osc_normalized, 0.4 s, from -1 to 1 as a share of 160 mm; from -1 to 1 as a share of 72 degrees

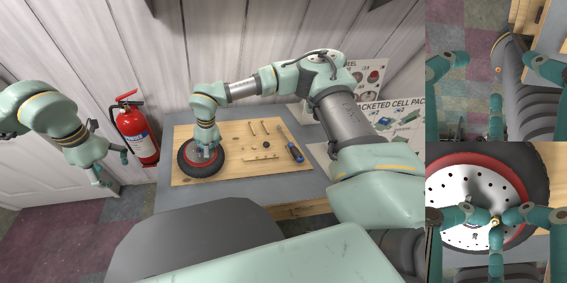R 460 -75 75, 0 0 -100, -68 -74 0, 16, tips 0 -15 132, 14 8 132, -14 8 132. L 393 241 149, 1 0 -100, 54 -84 0, 70, tips 0 43 147, 37 -21 147, -37 -21 147. Base. Head -13 49. Camera 102 -16 554, 63 -14 -76, -22 -98 0

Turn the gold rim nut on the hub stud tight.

[0.000, 0.001, 0.000, -0.001, 0.002, 0.667, 0.78, 0.000, 0.000, 0.000, 0.000, 0.000, 0.000, 0.000, 0.000, 0.000, 0.000, 0.000, 0.000, 0.000, 0.000, 0.000, 0.02, 0.000, 0.000, 0.000, 0.000, 0.000, 0.000, 0.000, 0.000, 0.000, 0.000, 0.000, 0.000, 0.000, 0.000]
